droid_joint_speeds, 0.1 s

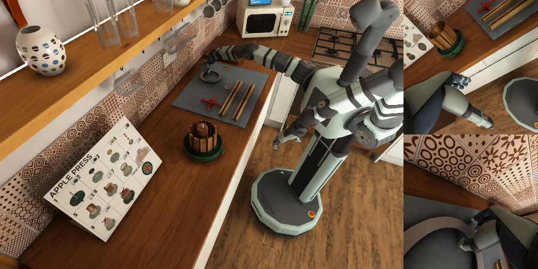R joints 106 53 -28 42 8 -28 32, 360 -801 28, -1 0 -100, 0 -100 0, 21, tips 13 16 104, 13 63 105, 5 36 62, -9 34 55. L joints 168 4 29 139 1 -16 0, 303 53 161, -40 5 -92, -80 47 37, 81, tips 13 10 103, 18 -89 104, 3 -89 105, -11 -90 102. Torso joints 784. Base. Camera 873 524 941, -22 -62 -75, -94 34 -1

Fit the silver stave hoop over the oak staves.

[-0.01, 0.00, 0.01, 0.00, 0.00, 0.01, 0.00, 0.78, 0.001, 0.036, 0.000, 0.001, -0.034, -0.002, 0.000, 0.000, 0.000, 0.000, 0.000, 0.000, 0.00, 0.00, 0.00, 0.00, 0.00, 0.00, 0.00, 0.00, 0.000, 0.000, 0.000, 0.000, 0.000, 0.000, 0.000, 0.000, 0.000, 0.000, 0.000, 0.000, 0.000, 0.000, 0.000, 0.00]
